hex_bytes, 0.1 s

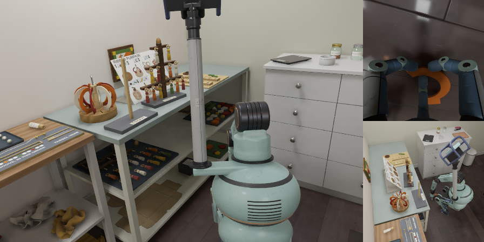R 244 1258 1334, 0 100 -1, 79 0 62, 23, tips 0 -20 131, 16 8 132, -19 10 133. Base. Camera 1283, -3 40 92, 100 7 0

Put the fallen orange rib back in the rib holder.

8198137ED800800800F10800800800800800800800800800800800800
